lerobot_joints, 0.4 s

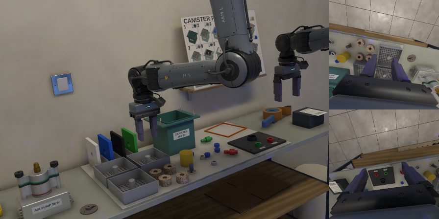R joints -42 5 -5 128 1 -86 6, 194 -229 290, 0 0 -100, 0 100 0, 94. L joints -16 -5 19 105 -3 -88 -16, 318 340 245, 0 0 -100, 0 100 0, 42. Torso joints 786. Base. Camera -696 851 651, 83 -48 -27, -52 -85 -9
{"right_j1.pos": -41.5, "right_j2.pos": 4.6, "right_j3.pos": -5.2, "right_j4.pos": 127.8, "right_j5.pos": 1.4, "right_j6.pos": -86.1, "right_j7.pos": 5.6, "right_grip.pos": 100, "left_j1.pos": -15.5, "left_j2.pos": -5.2, "left_j3.pos": 18.5, "left_j4.pos": 104.8, "left_j5.pos": -3.3, "left_j6.pos": -88.4, "left_j7.pos": -15.9, "left_grip.pos": 45, "t1.pos": 786.0, "forward.pos": 0.0, "left.pos": 0.0, "turn_left.pos": 0.0}

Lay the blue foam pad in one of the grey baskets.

{"right_j1.pos": -41.5, "right_j2.pos": 4.6, "right_j3.pos": -5.1, "right_j4.pos": 127.8, "right_j5.pos": 1.4, "right_j6.pos": -86.2, "right_j7.pos": 5.5, "right_grip.pos": 100, "left_j1.pos": -15.5, "left_j2.pos": -5.2, "left_j3.pos": 18.4, "left_j4.pos": 104.7, "left_j5.pos": -3.3, "left_j6.pos": -88.4, "left_j7.pos": -15.9, "left_grip.pos": 45, "t1.pos": 786.0, "forward.pos": 107.8, "left.pos": -8.1, "turn_left.pos": -0.2}
